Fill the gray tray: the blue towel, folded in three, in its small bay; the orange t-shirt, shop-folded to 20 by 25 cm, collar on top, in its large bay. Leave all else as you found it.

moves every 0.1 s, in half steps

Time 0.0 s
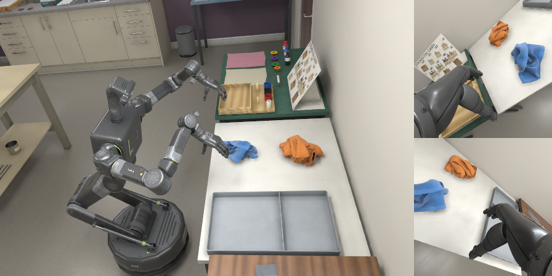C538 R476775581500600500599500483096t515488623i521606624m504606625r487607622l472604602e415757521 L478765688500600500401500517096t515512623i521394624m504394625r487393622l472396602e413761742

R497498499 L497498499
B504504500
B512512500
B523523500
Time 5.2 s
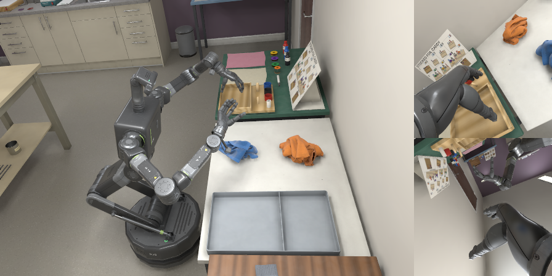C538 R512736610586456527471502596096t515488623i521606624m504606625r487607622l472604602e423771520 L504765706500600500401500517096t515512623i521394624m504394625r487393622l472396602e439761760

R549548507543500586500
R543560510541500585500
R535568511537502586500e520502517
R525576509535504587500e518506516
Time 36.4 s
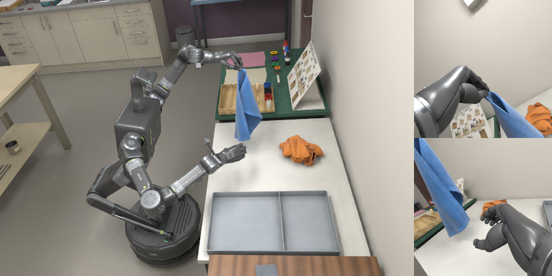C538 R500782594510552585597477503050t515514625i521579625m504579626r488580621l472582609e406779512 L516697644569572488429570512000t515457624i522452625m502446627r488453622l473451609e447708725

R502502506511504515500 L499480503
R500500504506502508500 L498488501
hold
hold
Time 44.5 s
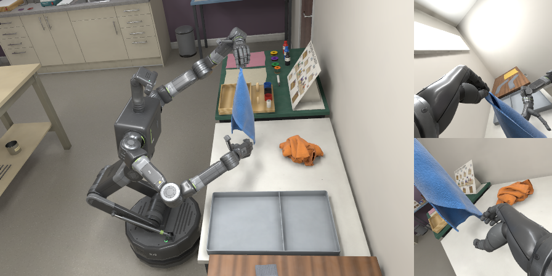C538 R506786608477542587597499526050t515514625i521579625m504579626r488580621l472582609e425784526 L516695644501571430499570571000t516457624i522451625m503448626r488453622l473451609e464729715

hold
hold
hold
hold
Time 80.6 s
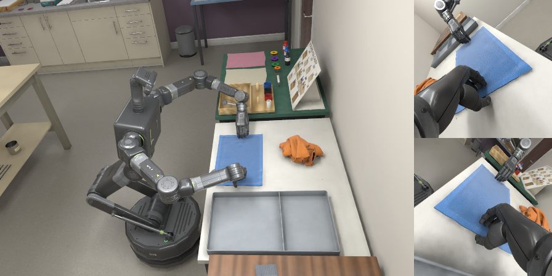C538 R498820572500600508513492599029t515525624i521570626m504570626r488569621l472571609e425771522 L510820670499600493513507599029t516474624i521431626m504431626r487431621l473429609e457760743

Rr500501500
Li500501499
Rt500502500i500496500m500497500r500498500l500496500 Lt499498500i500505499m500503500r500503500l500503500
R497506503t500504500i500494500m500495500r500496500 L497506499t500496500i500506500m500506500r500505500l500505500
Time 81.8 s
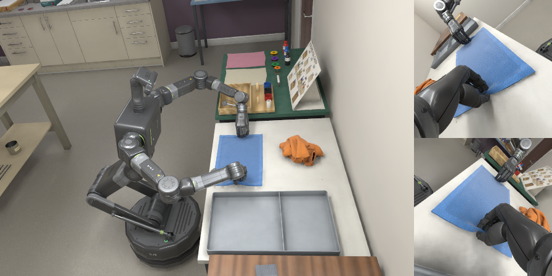C538 R498820574500600508513492599005t515534625i521554626m504556626r488558621l472555610e425771523 L510820668499600492513508599007t515467625i521446626m504444626r487445622l472443609e458761742

R498506505t500506500i500493498m500494500r500496500l500494500 L497506493t500493499i500507498m500507499r500505500l500505500
R499506507t500507499r500496500 L497506493t500494499i500506498m500507499r500505500l500505500
R499506507t500505499m500493499r500496500 L498508494t500494498i499503499m500502499r500506500l500505500
Rt500511497i499494498m500497498r500493500 Lt501481494i498509497m500503498r500504500
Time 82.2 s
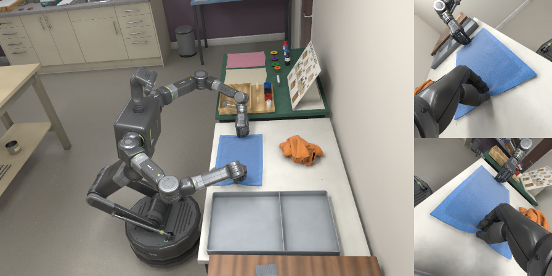C538 R498819576501600508513492599002t515534626i522551626m504551626r488553621l472549610e426771523 L510819666499600493513508599001t515466626i522450626m504450626r487451622l472449609e458761741

Rt502525491i498487495m501494497 L497506499t503469487i498516493m501506496
Rt504537483i497481491m501491495 Lt505461481i498521490m501509495
Rt504539480i497479490m501490494
hold
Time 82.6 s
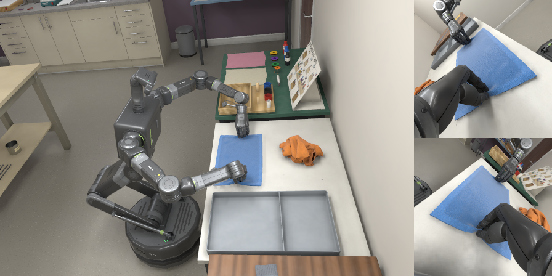C538 R498820576500600508513492599000t516537625i522550626m503550625r488547621l472549610e426771523 L510819666499600493513508599000t515464625i521450626m504450625r487453622l472451609e458761741

hold
R497504499502500499500m502491495 L497498499498500501500
R497502499504500498500 L497488497t505462481
R497502499508500499500t504537481 L497474493494500501500
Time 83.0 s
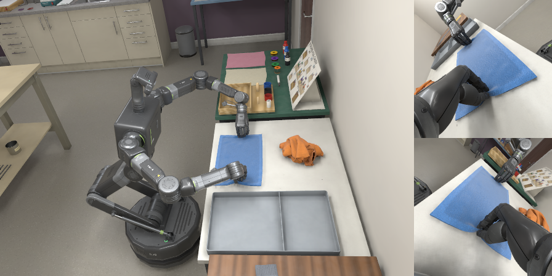C538 R498820576501600510513490599000t516537625i522550626m505550625r488547621l472549610e425772523 L510818666498600492513509599000t515463625i521450626m504451625r487453622l472451609e458761741

R497502497510500498500 L497462488493500499500
R497500497513500499500 L496456484493500499500
R497500497514500498500 L495458483496500500500
R497502497514500498500 L495458478
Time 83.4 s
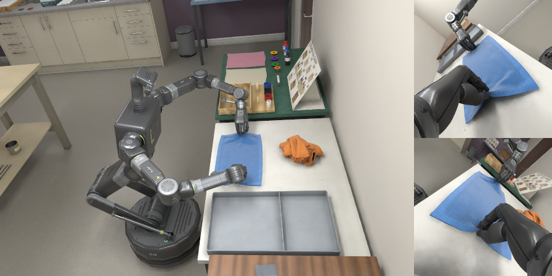C538 R498819576502598519513481597000t516538625i522550626m505551625r488547621l472549610e424774522 L509810663499599487513513598000t515463625i521449626m504451625r487453622l472451609e458759742

R497502497512500497500 L493460475502500499500m501509495
R497502499513500499500 L494462470504500500500e510472483
R497502499513500499500 L493466468506500499500t505462480i497522489
R497502499513500499500 L495470467506500499500m500510495
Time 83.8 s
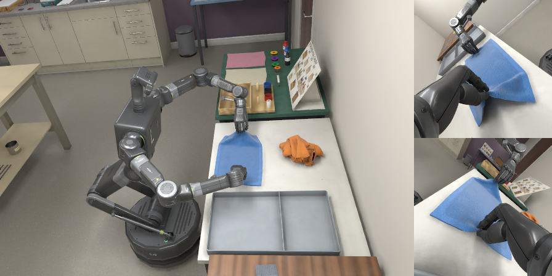C538 R498819576503597526513474596000t516538625i522550626m505551625r488547621l472549610e423776521 L509804658499599490513510599000t515463625i521450626m505451625r487453622l472451609e460754739

R497502499512500497500 L494474466506502499500
R497502499513500499500 L493478464508500499500
R497502499510500498500 L492478460512500497500m502507496
R498502501510500498500 L493482457514500496500
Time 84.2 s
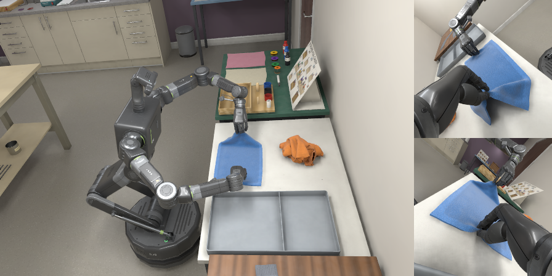C538 R498819575504594533512467593000t516538625i522551626m505551625r488547621l472549610e421779521 L508800651499600496513505599000t516463625i522449626m502453624r487453622l472451609e462750734

R498502501510500498500 L492482456514500498500
R497502499511500500500 L492486456514500498500e518470451
R498502501509500501500 L492488456512500497500
R498502501508500499500 L493492464510500498500
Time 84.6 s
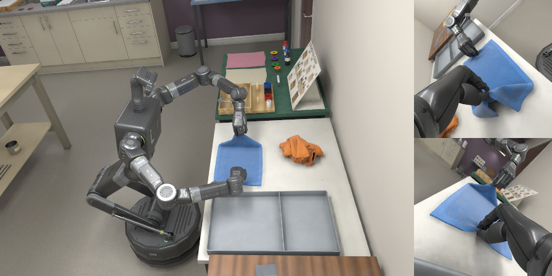C538 R498819575505592539512461591000t516538625i522551626m505551625r488547621l472549610e421781521 L506797642501600505513495599000t516463625i522449626m502453624r487453622l472451609e466745725

L495496472508500499500
hold
L498498494
hold
hold
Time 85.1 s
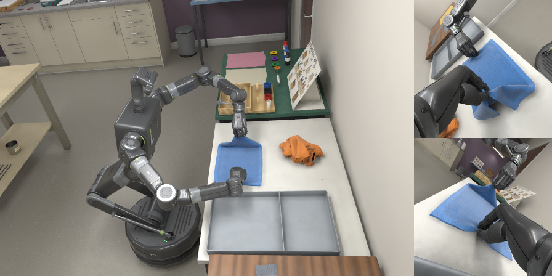C538 R498819575506591541512459590000t516538625i522551626m505551625r488547621l472549610e421781521 L506797638501600509513491599000t516463625i522449626m502453624r487453622l472451609e467743721

hold
L499500513497500499500
R497502503496500502500 L501502523494500501500
R497502503494500501500 L503506538490500502500
R497502503490500502500 L504510546488500503500
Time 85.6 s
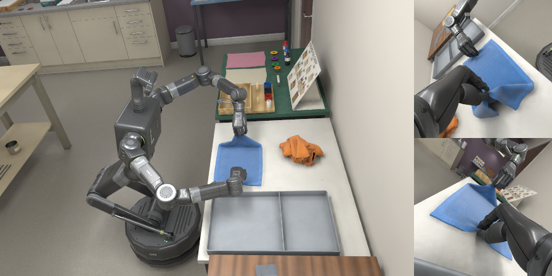C538 R498819575505592539512460591000t516538625i522551626m505551625r488547621l472549610e421781521 L506797642501600505513495599000t516463625i522449626m502453624r487453622l472451609e466745725

R497502503490500502500 L506514550486500502500
R499502503489500500500 L506516550486500502500e482526545
R499500503489498500500 L504518546486500502500e482524540
R498500501487500501500 L504518544486500502500e483524536
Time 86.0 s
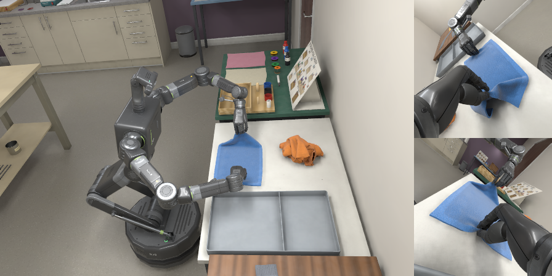C538 R498819576505594534512466593000t516538625i522551626m505551625r488547621l472549610e421779521 L508800650500600497513503599000t516463625i522449626m502453624r487453622l472451609e462751734

R498500501488500503500 L505522541
R496500502487500501500 L504524540
R497498503487500501500 L502530536498500501500
R499498503486500502500 L502534534
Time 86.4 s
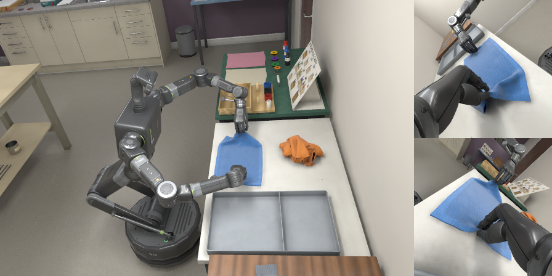C538 R498819576504596526513474596000t516538625i522551626m505551625r488547621l472549610e422777521 L509805658499600491513509599000t516462625i522449626m502453624r487453622l472451609e460755739

R499498503487500501500 L503536533498500501500
R499496503487500501500e512482503 L503536532
R499496503487500501500 L503538527t504462481
R499496503486500502500 L500538522
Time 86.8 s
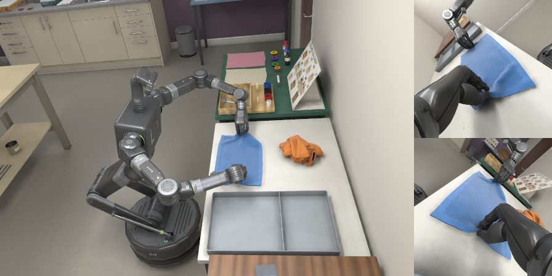C538 R498819576502599516513484598000t516538625i522550626m505551625r488547621l472549610e424773522 L509813665498599490513510599000t516462625i522449626m502453624r487453622l472451609e458759742

R497496503488500503500 L500532515
R498496501492500501500 L500524511
R498496501 L498514505t504462480
L499504503e503496497
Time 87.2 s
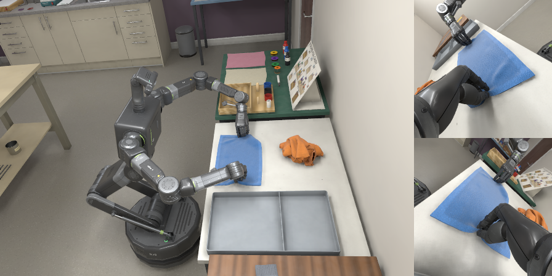C538 R498819576501599510513490599000t516538625i522550626m505551625r488547621l472549610e425772522 L510819667498599490513510599000t516462625i522449626m502453624r487453622l472451609e457762743

hold
hold
hold
Rt504533484i497482492m499493496r500502501l500502500 Lt503466483i496520491m502505497r500498500l500498500
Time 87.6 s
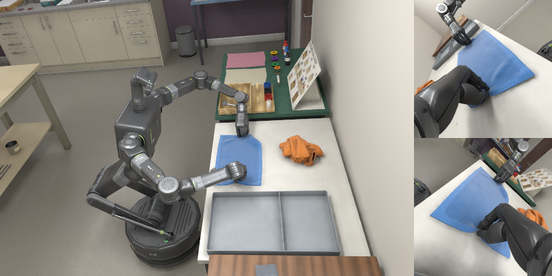C538 R498819576501599510513490599000t516538625i522550626m505551625r488547621l472549610e425772522 L510819667499599490513510599000t516462625i522449626m502453624r487453622l472451609e457761742

Rt501515493i499496497m499503499r499509501l498509501 Lt501484493i498505497m501495500r499490501l499492501
Rt500494499i499512501m499515501r499521502l499518500 Lt499506498i499488500m500483501r499485500l499482501
Rt500486500i499514499m501513500r500515500l500519500 Lt499515500i499483499m501484501r500484500l500480500
Rt501483501i499518499m500516500r501508499 Lt500518501i499483499m502484501r501489499l501486499
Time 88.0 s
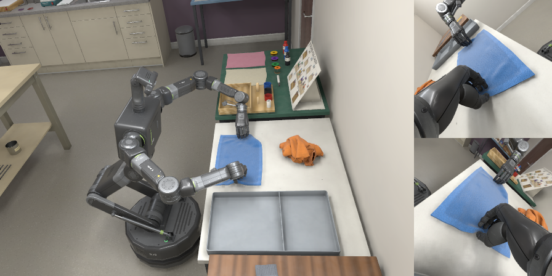C538 R498819576501599510513490599017t515530624i521562625m504564625r487565623l471568610e425772522 L510819667498600490513510599018t515470624i522436625m503437625r487437622l471432610e457761742

Rt500489501i499511499m500508500r501506499l501507499 Lt500512501i499490499m501491500r501491500
Rt500497500i500505500m500504500 Li500497500
Li500501500r500497500
hold
Ri500499500
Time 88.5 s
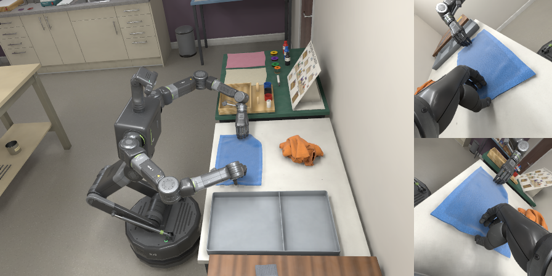C538 R498819576501599510513490599031t515524624i521570625m504570625r488570622l472572609e425772522 L510819667499600490513510599032t515477624i521430625m504430625r488430622l472429609e457761742

hold
R497496499 L497496499t500499500
hold
R498494501 L498494501
hold
R498494501
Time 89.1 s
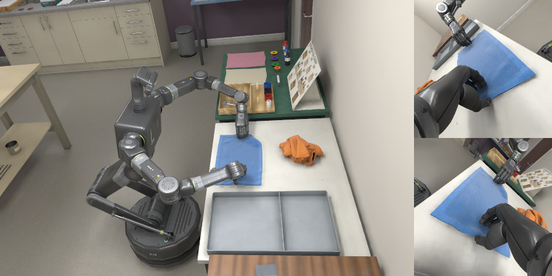C538 R498818576501599510513490599030t515524624i521569625m504570625r488570622l472572609e425772522 L510819667499600490513510599031t515476624i521431625m504430625r487430622l472429609e457761743

L497496499
hold
hold
hold
R498474501
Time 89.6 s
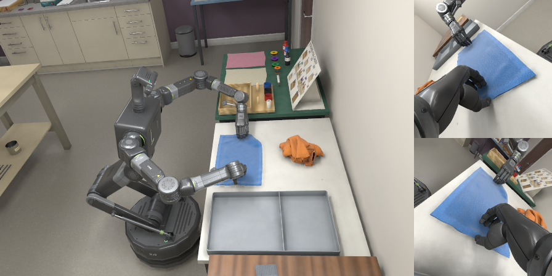C538 R498818576501599510513490599030t515524624i521569625m504570625r488570622l472572609e425772522 L510818667499600490513510599031t515476624i521431625m504430625r487430622l472429609e457761743

R498446501
R498410501e506460499 L498496501
R497390499e509448501
R498380501e510446504
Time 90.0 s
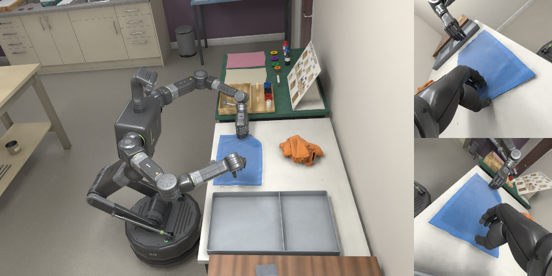C538 R498803576502599510513490599030t515524624i521569625m504570625r488570622l472572609e425765522 L510818667499600490513510599031t515476624i521431625m504430625r487430622l472429609e457761743

R498380501e512446508
R498382501
R497384499 L498496501
R498386501
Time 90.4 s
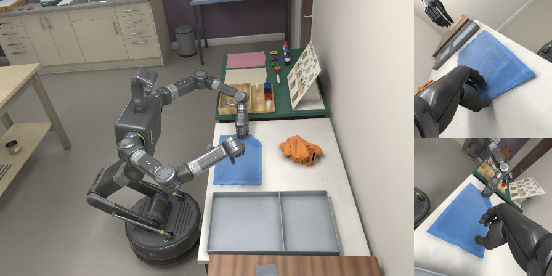C538 R498781576501599510513490599030t515524624i521569625m504570625r488570622l472572609e427755523 L510818667498600490513510599031t515476624i521431625m504430625r487430622l472429609e457761743

R498388501
R498394501e518444527 L497496499
R498396501e517440530
R498396501 L499496498
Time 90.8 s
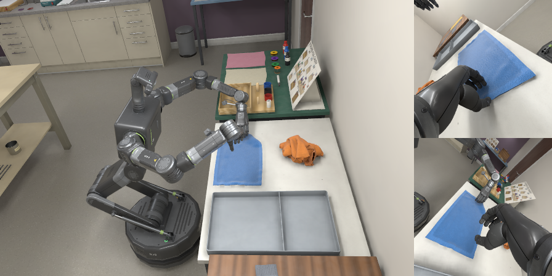C538 R498759576501599510513490599030t515524624i521569625m504570625r488570622l472572609e430744528 L510818667499600490513510599031t515476624i521431625m504430625r487430622l472429609e457760743

R496400502
R496402502 L500494500
R497404499
R497406499
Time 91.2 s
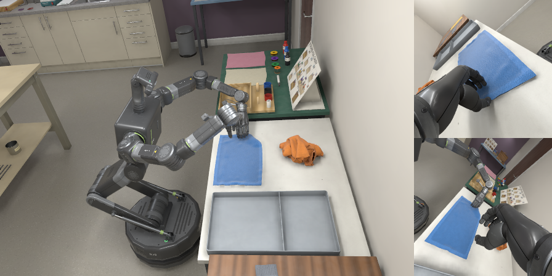C538 R498740576501599510513489599030t515524624i521569625m504570625r488570622l472572609e433734536 L510818667499600490513510599031t515476624i521431625m504430625r487430622l472429609e457761743

R498408501 L498496501
R498414501
R498420501
R496438502e509430598 L497496499
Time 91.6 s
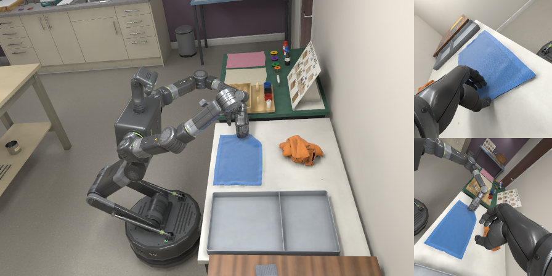C538 R499723576501599511513489599030t515524624i521569625m504570625r488570622l472572609e436721550 L510817667499600490513510599031t515476624i521431625m504430625r487430622l472429609e457761743

R494464501e504452570
Re503478533 L497496499
hold
R497502497
